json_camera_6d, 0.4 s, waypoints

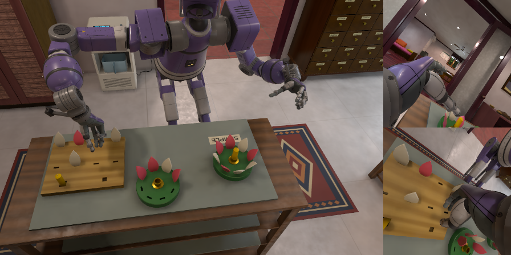R -357 68 974, 13 96 26, 15 -28 95, 31, tips 15 24 125, 24 70 125, 6 70 125, -10 41 66. L 361 -115 1021, -75 55 -37, -59 -29 75, 96, tips 15 12 123, 21 -106 124, 4 -106 125, -13 -107 122. Base. Camera 1612, 3 -67 -74
{"right": {"position": [-0.357, 0.068, 0.974], "rotation": [-0.980, 0.085, 0.177, 0.147, -0.280, 0.949], "gripper": 0.031, "thumb": [0.015, 0.024, 0.125], "index": [0.024, 0.070, 0.125], "middle": [0.006, 0.070, 0.125], "ring": [-0.010, 0.041, 0.066]}, "left": {"position": [0.361, -0.115, 1.021], "rotation": [-0.305, -0.782, -0.544, -0.592, -0.292, 0.752], "gripper": 0.096, "thumb": [0.015, 0.012, 0.123], "index": [0.021, -0.106, 0.124], "middle": [0.004, -0.106, 0.125], "ring": [-0.013, -0.107, 0.122]}, "base": [0.000, 0.000, 0.000]}

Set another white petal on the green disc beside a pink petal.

{"right": {"position": [-0.464, 0.065, 0.996], "rotation": [-0.946, 0.322, -0.042, -0.130, -0.258, 0.957], "gripper": 0.031, "thumb": [0.015, 0.024, 0.125], "index": [0.024, 0.070, 0.125], "middle": [0.006, 0.069, 0.125], "ring": [-0.010, 0.041, 0.066]}, "left": {"position": [0.361, -0.114, 1.022], "rotation": [-0.305, -0.782, -0.544, -0.592, -0.292, 0.751], "gripper": 0.096, "thumb": [0.015, 0.012, 0.123], "index": [0.021, -0.106, 0.124], "middle": [0.004, -0.106, 0.125], "ring": [-0.013, -0.107, 0.122]}, "base": [0.000, 0.000, 0.000]}
